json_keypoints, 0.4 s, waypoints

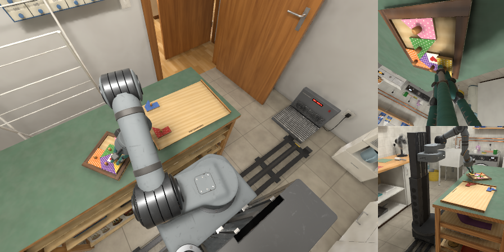R 445 257 64, 16 57 -80, -20 -78 -60, 17. Base. Camera -2 130 840, 45 -30 -84, -56 -83 0
{"arm": {"points": [425.7, 188.0, 160.3, 448.5, 271.2, 74.9, 441.1, 242.5, 52.9]}, "base": [0.0, 0.0, 0.000]}

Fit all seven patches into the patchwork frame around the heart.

{"arm": {"points": [423.8, 190.4, 154.9, 447.0, 270.6, 67.2, 440.6, 244.6, 47.9]}, "base": [0.0, 0.1, 0.000]}
